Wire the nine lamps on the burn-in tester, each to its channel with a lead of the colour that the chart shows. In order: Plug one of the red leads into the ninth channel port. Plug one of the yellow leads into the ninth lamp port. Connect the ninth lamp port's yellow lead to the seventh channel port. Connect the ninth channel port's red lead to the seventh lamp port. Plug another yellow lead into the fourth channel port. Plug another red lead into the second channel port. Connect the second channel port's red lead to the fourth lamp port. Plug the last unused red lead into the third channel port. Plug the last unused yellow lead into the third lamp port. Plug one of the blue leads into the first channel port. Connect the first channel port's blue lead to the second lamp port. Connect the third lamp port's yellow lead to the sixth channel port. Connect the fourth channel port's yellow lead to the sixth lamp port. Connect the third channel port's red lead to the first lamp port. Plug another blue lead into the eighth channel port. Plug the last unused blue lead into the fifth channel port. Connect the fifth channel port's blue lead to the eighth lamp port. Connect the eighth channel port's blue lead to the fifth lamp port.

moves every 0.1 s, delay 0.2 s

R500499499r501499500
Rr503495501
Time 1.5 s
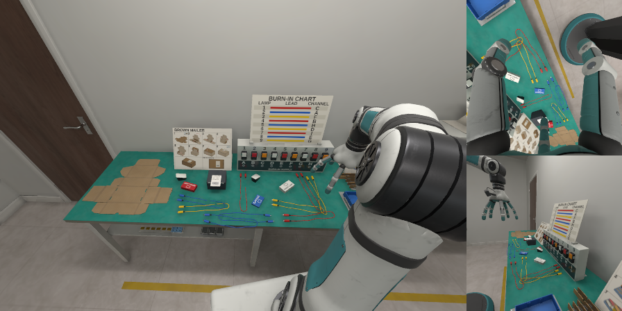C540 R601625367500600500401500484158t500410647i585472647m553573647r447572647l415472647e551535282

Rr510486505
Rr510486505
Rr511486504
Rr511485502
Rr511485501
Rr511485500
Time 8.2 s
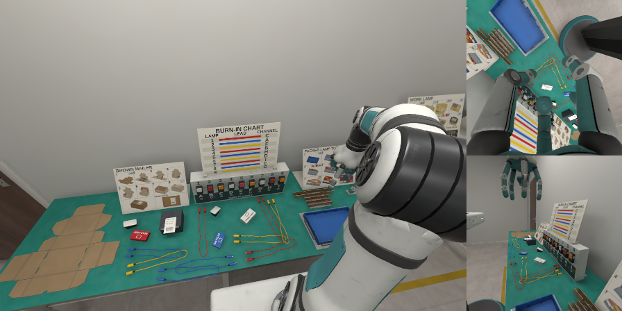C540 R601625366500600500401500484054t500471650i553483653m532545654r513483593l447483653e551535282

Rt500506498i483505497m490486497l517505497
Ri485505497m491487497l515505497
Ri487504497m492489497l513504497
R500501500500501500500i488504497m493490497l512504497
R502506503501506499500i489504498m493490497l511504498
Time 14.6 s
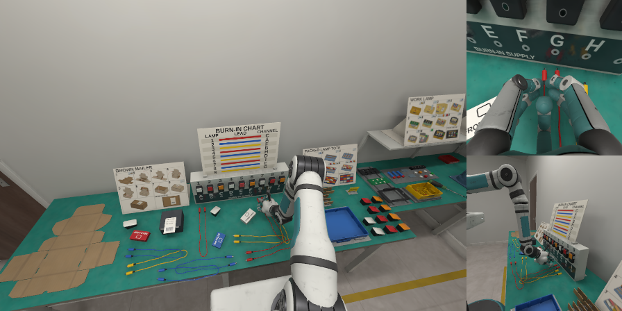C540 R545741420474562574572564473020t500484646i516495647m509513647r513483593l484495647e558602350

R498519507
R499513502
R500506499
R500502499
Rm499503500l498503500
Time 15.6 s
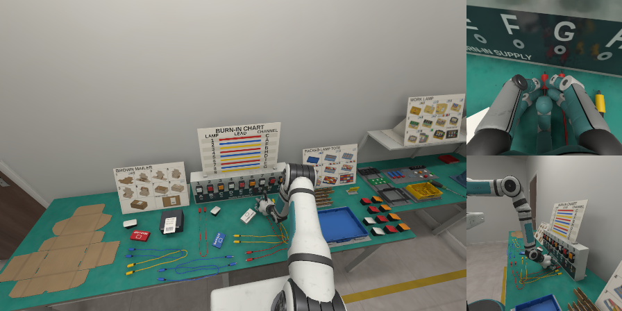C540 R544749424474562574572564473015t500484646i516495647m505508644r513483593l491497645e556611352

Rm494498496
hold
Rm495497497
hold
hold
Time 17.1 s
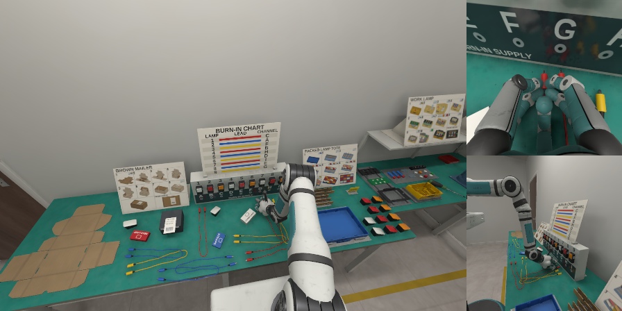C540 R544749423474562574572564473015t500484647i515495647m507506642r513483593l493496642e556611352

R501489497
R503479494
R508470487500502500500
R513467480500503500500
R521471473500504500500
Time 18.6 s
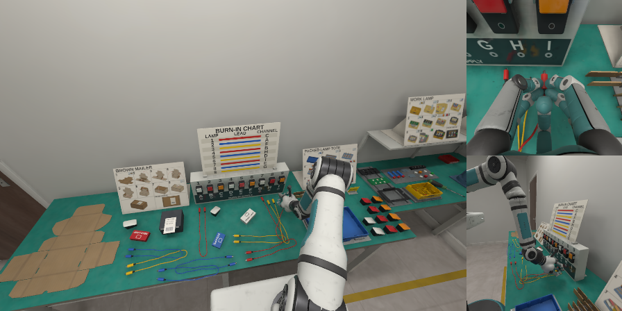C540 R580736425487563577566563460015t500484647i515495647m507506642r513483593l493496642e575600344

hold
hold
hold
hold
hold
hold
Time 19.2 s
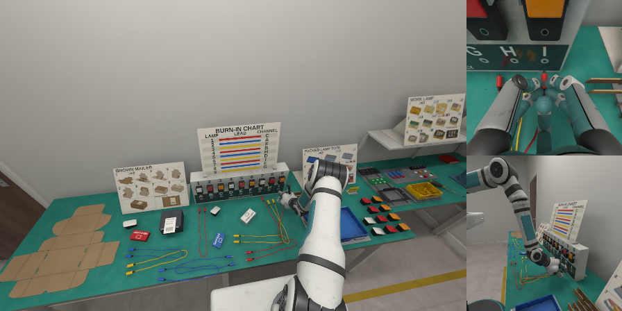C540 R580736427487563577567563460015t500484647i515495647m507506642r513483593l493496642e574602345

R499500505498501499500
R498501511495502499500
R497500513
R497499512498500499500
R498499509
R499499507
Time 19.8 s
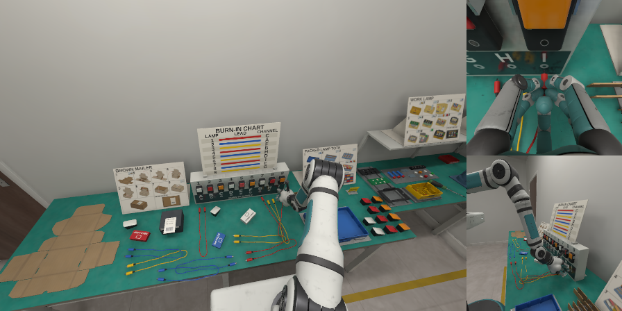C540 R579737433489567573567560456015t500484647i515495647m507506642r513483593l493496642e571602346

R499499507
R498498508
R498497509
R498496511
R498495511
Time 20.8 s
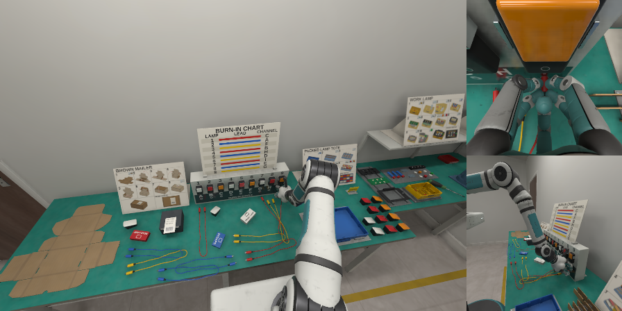C540 R578736437489568572567559454017t500484647i515495646m504510642r513483593l490500643e569603348

R500500499
R500501496
R500500496
hold
hold
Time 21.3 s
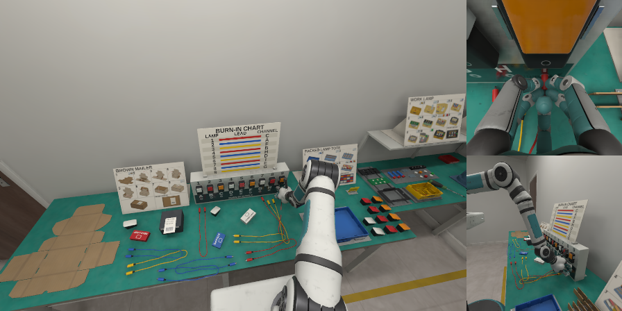C540 R579737435489568573567559455016t500484647i516495646m507507642r513483593l493496642e570604347

Ri500500501
hold
R500498498
Ri498501500
R500498498i498501499
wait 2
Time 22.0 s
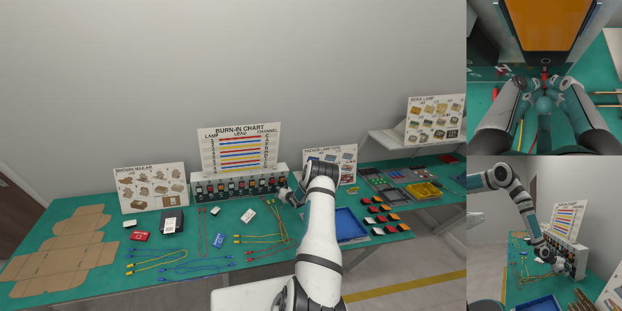C540 R579737435489567573567559455016t500484647i516495648m507506642r513483593l493496642e570603346

Ri500500499m503504500l495498500
Ri500500498m504506500l493498500
Rl493498500
Rm505508502l491498502
Ri500500501m502504503l495499503
Rm498500502l499501503
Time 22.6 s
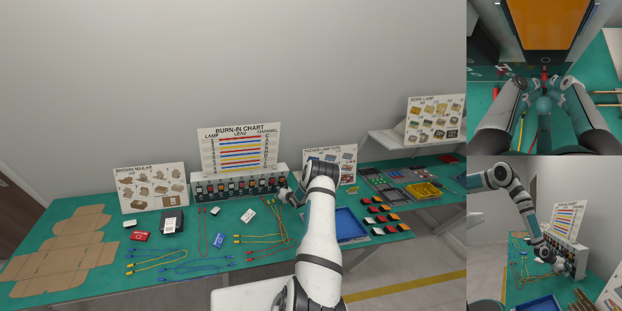C540 R579737435489567573567559455020t500484647i515495645m511511642r513483593l487494642e570603347

Rm496497501l502502502
Rm497498501l501501502
Rm499500502
hold
hold
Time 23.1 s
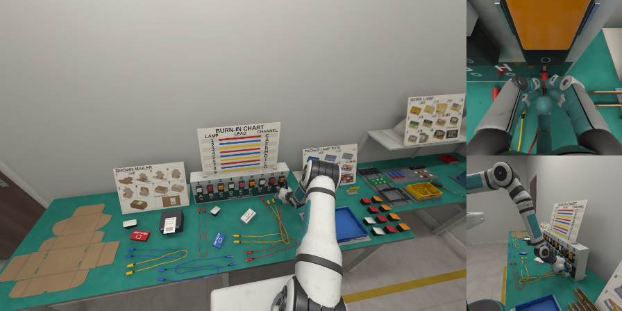C540 R579737435489567573567559455020t500484647i515495647m509513645r513483593l484495647e570603347

hold
hold
R500499500
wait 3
R500491490501499501500
R500485478501497501500
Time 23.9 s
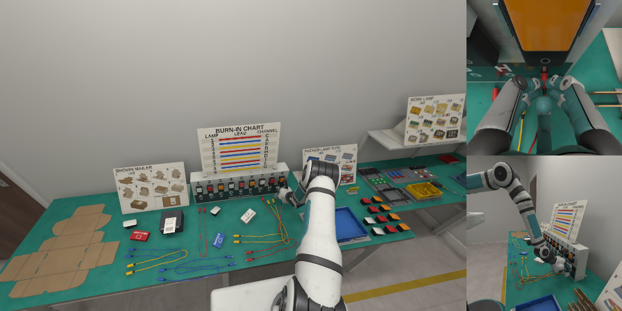C540 R579737435489567573567560455020t500484647i515495647m509513646r513483593l484495647e570603347

R498488465503495500500
R495495458504493501500
R493502456504492501500
R492506459504492501500
R492506467503494501500
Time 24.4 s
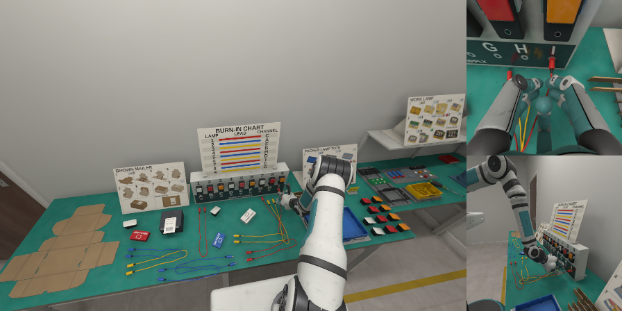C540 R576734415480563575570563466020t500484647i515495647m509513646r513483593l484495647e576596343

R494504476
R497502487
hold
hold
hold
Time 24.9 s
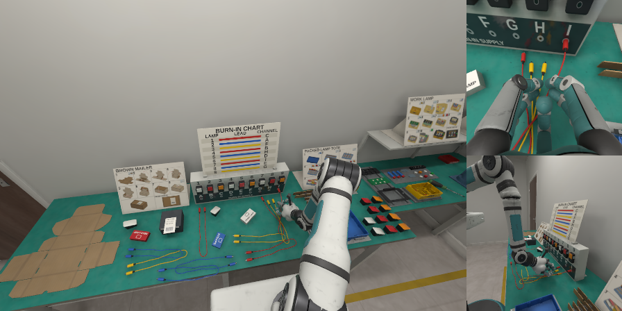C540 R574735407477561575571564470020t500484647i515495647m509513646r513483593l484495647e579597341

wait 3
R496503508500502500500
R492507518500505500500
R489511525500506500500
R489513526500506500500
R491518521500505500500
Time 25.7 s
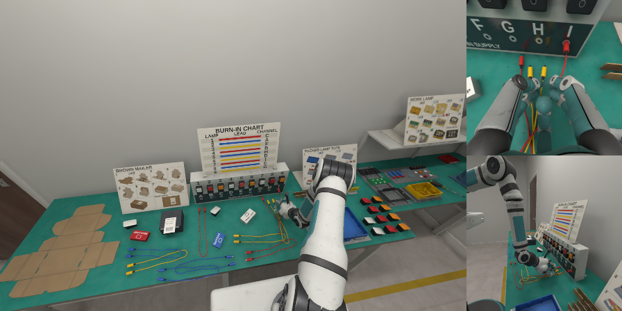C540 R571738414481561577569564466020t500484647i515495647m509513646r513483593l484495647e574601344

R494522515
R497520508
R499514503
R500506500
Rl499502500
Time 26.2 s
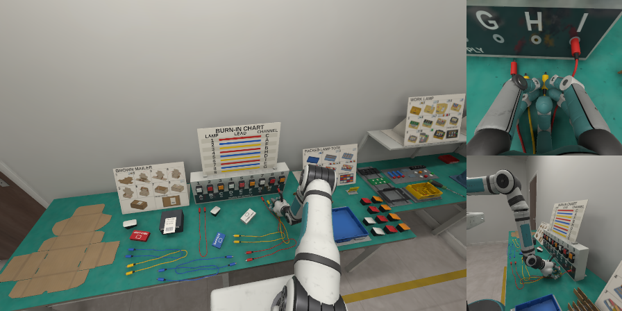C540 R569749422484561577568564463020t500484647i515495647m511511646r513483593l486493646e570612348

Rm498504502l498504501
Rm497505502l496506501
Rm492497499l505507499
Rm488490491l513509491
Rl512508492
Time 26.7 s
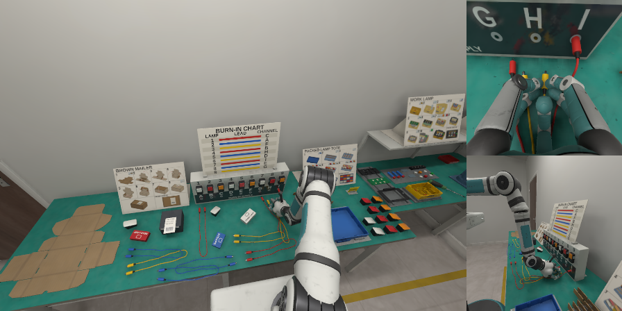C540 R569748422484561577568564463019t500484646i515495647m509511647r513483593l486494646e570612349

Rm493496495l505506496
Rl503506497
hold
Rl503506497
hold
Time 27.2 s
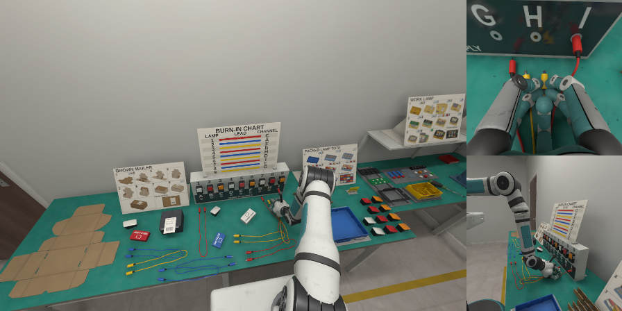C540 R569749422484561577568564463015t500484646i515495647m505507643r513483593l491497644e570612348

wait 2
Rm492488490l514504490
hold
Rm491489491
R500499499m490492491l511506492
Rl511507492
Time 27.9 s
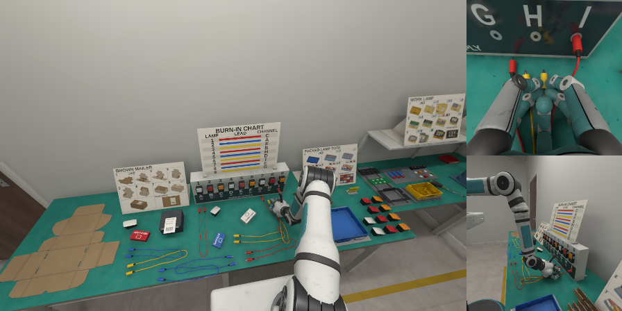C540 R569749422484562577568564463015t500484647i516494647m507505643r513483593l493496643e570612348

hold
hold
hold
hold
R500489498
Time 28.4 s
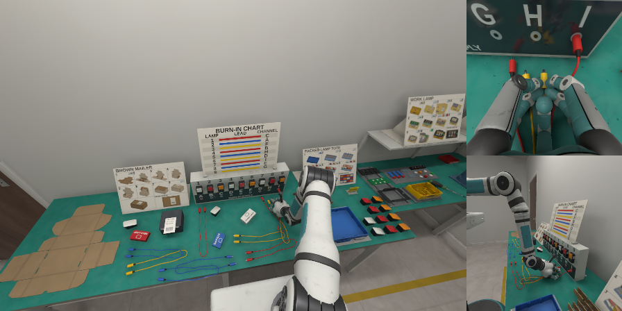C540 R569749422484562577568564463015t500484647i516495647m506505642r513483593l493496643e570612348

R501478496
R505466493500501500500
R508458490499501500500
R511453489499502500500
R514453489499502500500
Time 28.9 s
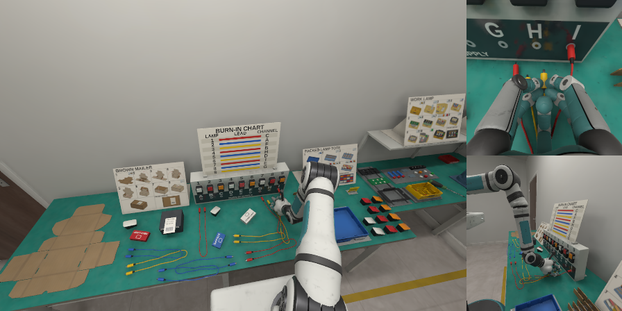C540 R570739420485562577567564462015t500484647i516495647m506505643r513483593l492496643e571599345

R515456493
R513460499499501500500
R507476508
R501491516
R499499512
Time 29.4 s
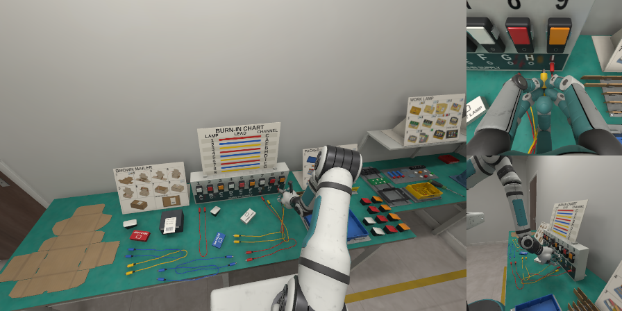C540 R577715418487563576566563459015t500484647i516495647m506505643r513483593l492496643e571580338

hold
hold
hold
hold
hold
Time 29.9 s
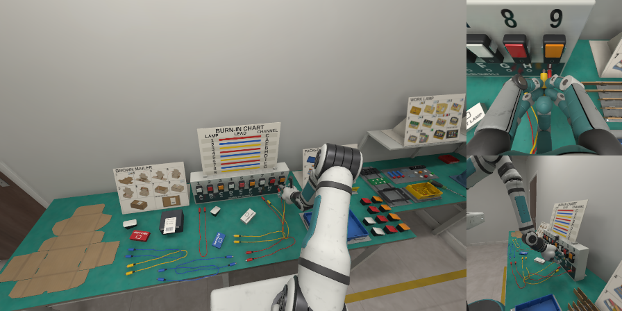C540 R577715421487563576566563459015t500484647i516495647m506505643r513483593l492496643e571581338

hold
R503501503499500500500
R506503507497500499500
R507503509496500499500
R507502510496500499500
R504501510
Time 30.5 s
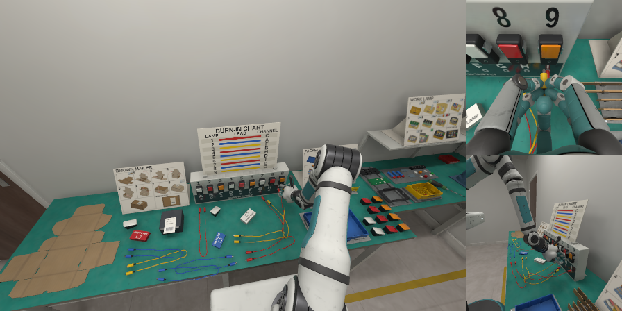C540 R579717424488567573567560457015t500484647i516495647m506505643r513483593l492496643e571582338

R501500509499500500500
R499499508
R499499506
R499498505
R499496504
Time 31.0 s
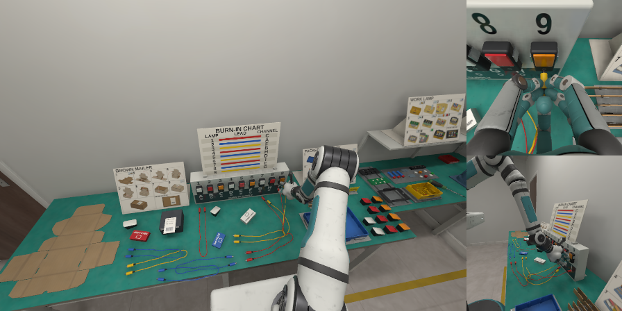C540 R580718429488568572567559455015t500484647i516495647m506506643r513483593l492497643e570584340

hold
hold
R499498502
hold
hold
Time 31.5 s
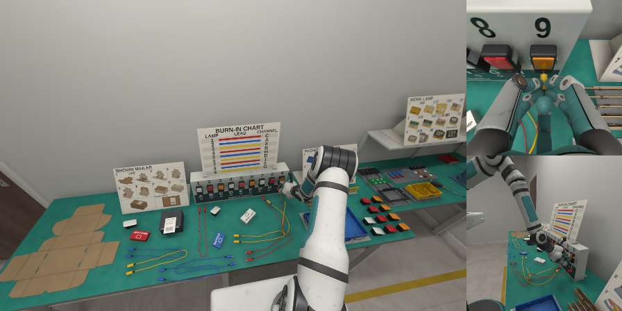C540 R580717429488568572567559455015t500484647i515495647m505507643r513483593l491499643e570584340

hold
hold
R498497503
R498495505
R498494508
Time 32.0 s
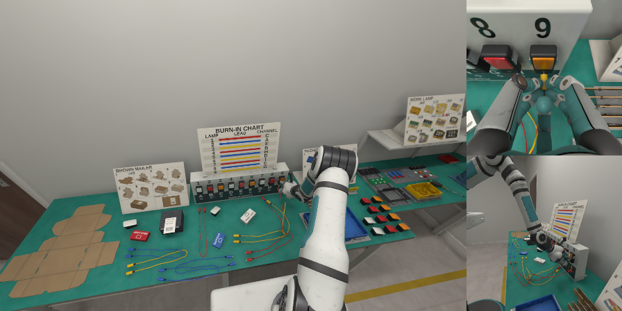C540 R580717430488568572567559455016t500484647i515495647m505508643r513483593l491499643e570584340

R498495510
R498495511
R498494512l515501491
R498494511l515501491
R498495510
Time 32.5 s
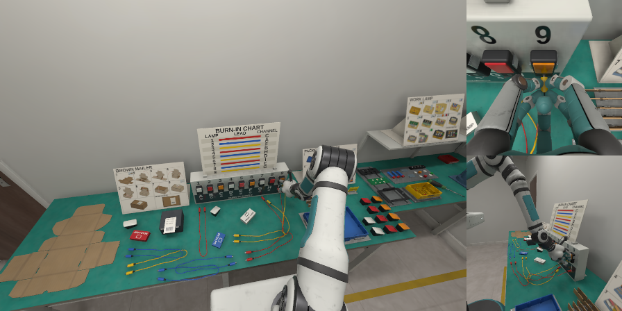C540 R579716432488569571567559454017t500484647i515495647m502512643r513483593l488503643e569584341

R499497508
R499500503
R500502498
R501503495
R501502496
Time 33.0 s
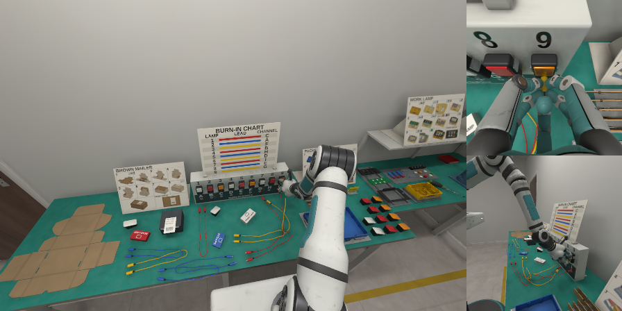C540 R579716432488568572567559455016t500484647i515495647m505509643r513483593l491499643e569584340

hold
R500499498l511507492
hold
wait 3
R500499498
hold
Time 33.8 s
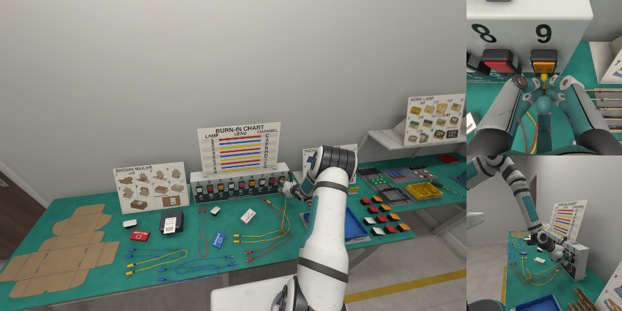C540 R580717430488568572567559456015t500484647i515495647m507506643r513483593l492497643e570584340

hold
Rm503504500l495499500
Rm504506500l493498500
R500499498
Rm505507501l492497501
Rm502504503l495499503
Rm499501503l499500503
R500499499m497498502l502501502
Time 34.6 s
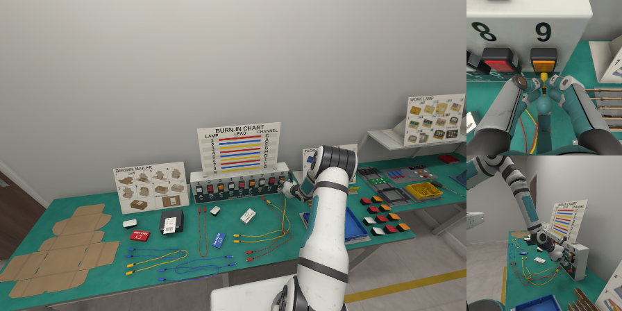C540 R580717430488568572567559456021t500484647i515495647m512514643r513483593l483494644e570584340

Rm498499502l502501501
hold
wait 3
R499499500
hold
hold
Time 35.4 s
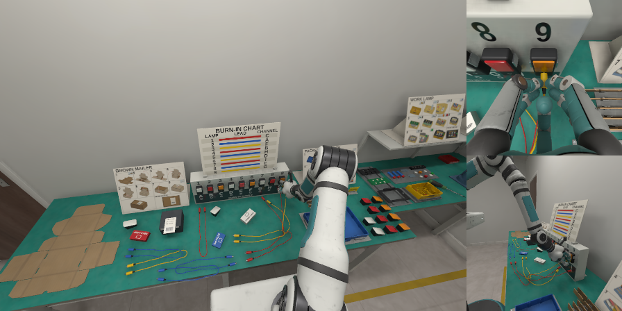C540 R580717430488568572567559456020t500484647i515495647m510513647r513483593l485495646e570584340

hold
R502490489500498500500
R503485478501495500500
R503493468502490501500
R501509463503485502500
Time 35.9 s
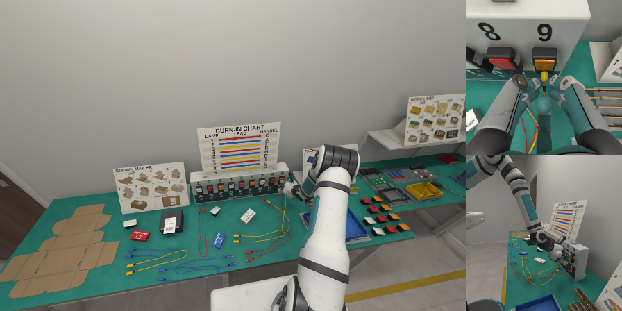C540 R580713424484567572569560460020t500484647i515495647m510513647r513483593l485495646e571580337

R495523468504483502500
R488532476504482502500
R484536482503482501500
R484535485503484501500
R486528488502490501500
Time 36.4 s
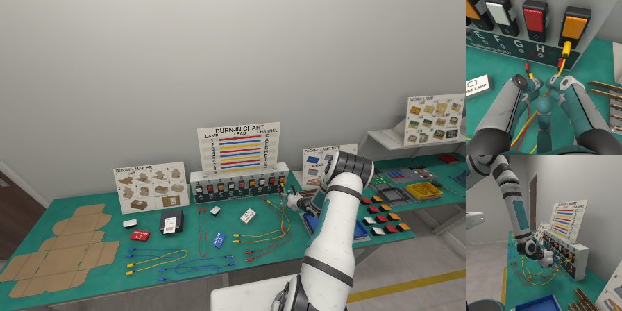C540 R575726411462563568576563484020t500484647i515495647m510513647r513483593l485495646e582591338

R489520490
R493510494
hold
hold
hold
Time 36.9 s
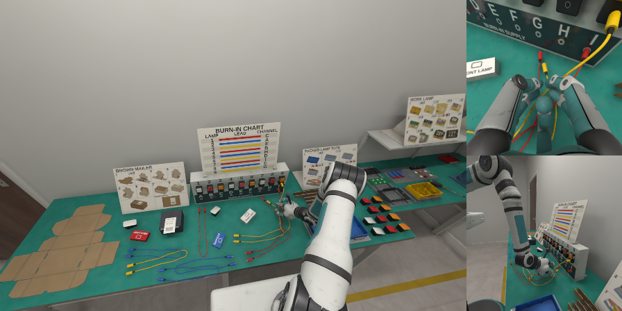C540 R571735408456561566576564492020t500484647i515495647m510513647r513483593l485495646e583600340

hold
hold
hold
R491506504
R482513510
R476518516
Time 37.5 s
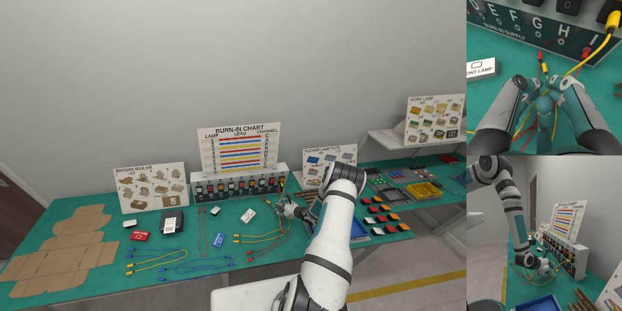C540 R569736409456561566576564492020t500484647i515495647m510513647r513483593l485495646e582601341

R476519519499500500500
R488516523
R501511524
R506511516
R504512506
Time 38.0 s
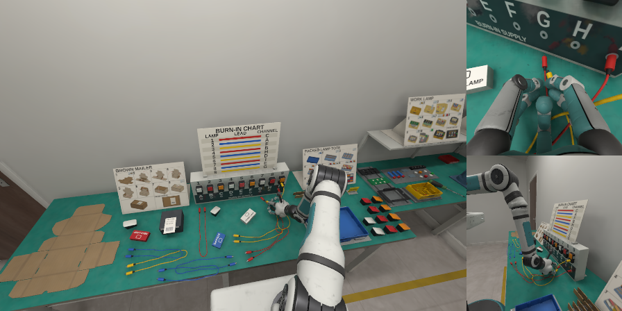C540 R562745420455562565576564491020t500484647i515495647m510513647r513483593l485495646e576611346

R502508500
hold
Rm498503501l499502501
Rm497505501
Rm496507502
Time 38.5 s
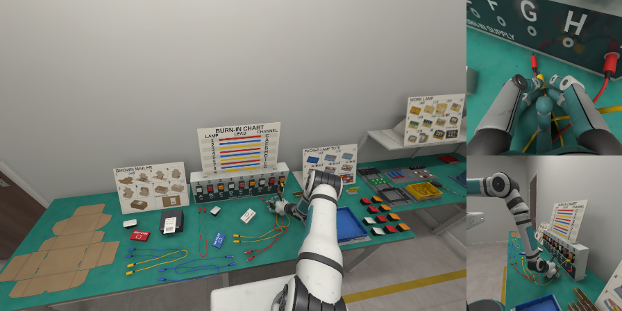C540 R563749422455562565576564492020t500484646i515495647m510511646r513482593l486493646e576615347

Rm498504501l511506494
Rm490491494l512507493
Rm489490492l512506493
Rl511504493
Rl511505492
